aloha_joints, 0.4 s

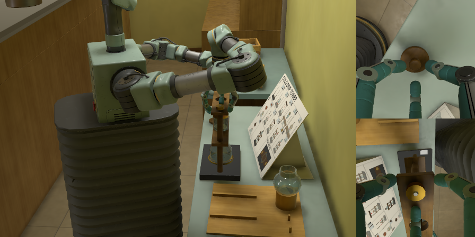R joints 109 38 -87 129 -105 112 110, 352 -137 294, -1 0 -100, -58 82 1, 64, tips 0 -40 146, 35 19 147, -35 20 146. L joints 69 54 -80 100 -136 103 58, 483 321 63, 0 0 -100, 71 71 0, 34, tips 0 25 146, 21 -13 146, -22 -13 147. Torso joints 325. Base. Camera -118 -1537 933, 20 88 -42, 97 -24 -4
[1.206, 0.948, -1.388, 1.753, -2.368, 1.803, 1.019, 0.24, 0.000, 0.025, 0.146, 0.021, -0.013, 0.146, -0.022, -0.013, 0.147, 1.908, 0.656, -1.519, 2.243, -1.833, 1.959, 1.915, 0.45, 0.000, -0.040, 0.146, 0.035, 0.019, 0.147, -0.035, 0.020, 0.146, 0.325, 0.000, 0.000, 0.000]

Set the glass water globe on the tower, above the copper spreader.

[1.206, 0.949, -1.388, 1.754, -2.368, 1.803, 1.019, 0.24, 0.000, 0.025, 0.146, 0.021, -0.013, 0.146, -0.022, -0.013, 0.146, 1.941, 0.654, -1.505, 2.221, -1.805, 1.984, 1.888, 0.47, 0.000, -0.041, 0.146, 0.036, 0.020, 0.147, -0.036, 0.021, 0.147, 0.325, 0.000, 0.000, 0.000]
